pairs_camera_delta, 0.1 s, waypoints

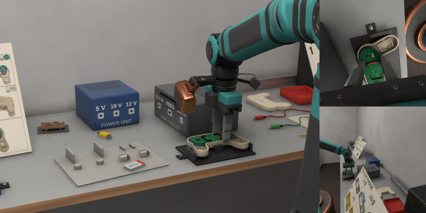R 163 68 1357, -1 94 33, 40 31 -86, 40. Camera 542, 1 -95 -32

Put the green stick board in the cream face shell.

position x=+0 y=-1 z=+0 rotation rx=+0.0 ry=+0.0 rz=+0.0 grip=-3
